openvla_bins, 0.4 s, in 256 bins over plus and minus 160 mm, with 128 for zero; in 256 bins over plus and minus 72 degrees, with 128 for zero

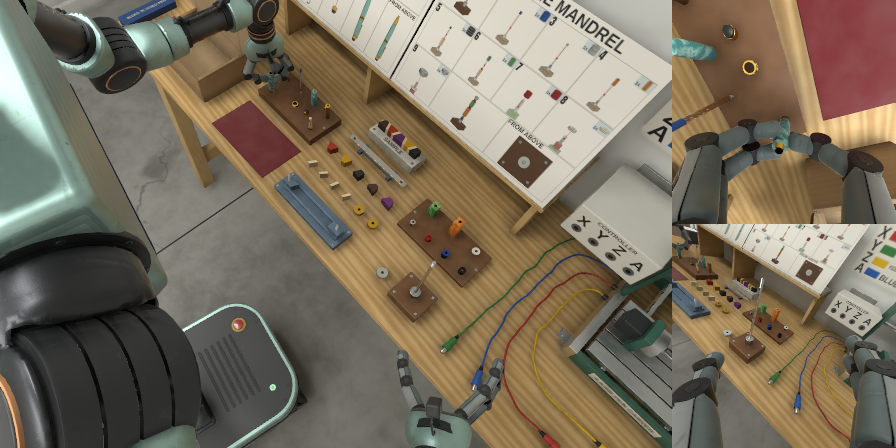R 178 223 715, 32 -61 72, 92 2 -40, 126, tips 0 -75 146, 12 74 147, -12 74 147. L -164 -360 1132, -1 39 92, -94 32 -15, 4, tips 0 12 129, 12 -11 131, -12 -8 130. Base. Camera 927, 4 -44 -90

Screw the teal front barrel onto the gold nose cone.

128 128 128 128 128 128 255 128 128 128 128 128 128 128 128 128 128 128 128 128 128 128 20 128 133 129 128 122 129 128 126 128 128 128 128
